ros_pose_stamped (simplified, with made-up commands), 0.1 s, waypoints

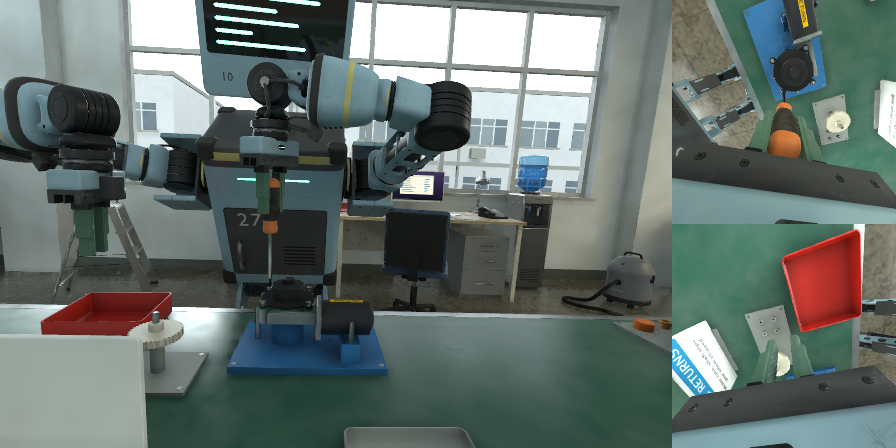R 442 -250 187, 1 0 -100, -100 2 -1, 19. L 367 21 253, 0 0 -100, 86 -52 -1, 29. Base. Camera 995 108 318, -99 5 -15, 5 100 4
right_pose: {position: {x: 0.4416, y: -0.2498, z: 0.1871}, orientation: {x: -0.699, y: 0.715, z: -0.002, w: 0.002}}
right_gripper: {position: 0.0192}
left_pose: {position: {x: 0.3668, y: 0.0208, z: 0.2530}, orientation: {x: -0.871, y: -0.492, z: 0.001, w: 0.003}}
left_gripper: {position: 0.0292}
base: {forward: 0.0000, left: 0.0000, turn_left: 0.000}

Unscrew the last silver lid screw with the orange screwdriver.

right_pose: {position: {x: 0.4410, y: -0.2497, z: 0.1875}, orientation: {x: -0.699, y: 0.715, z: -0.002, w: 0.002}}
left_pose: {position: {x: 0.3663, y: 0.0210, z: 0.2537}, orientation: {x: -0.932, y: -0.362, z: -0.001, w: 0.002}}
left_gripper: {position: 0.0004}
base: {forward: 0.0002, left: -0.0002, turn_left: 0.000}
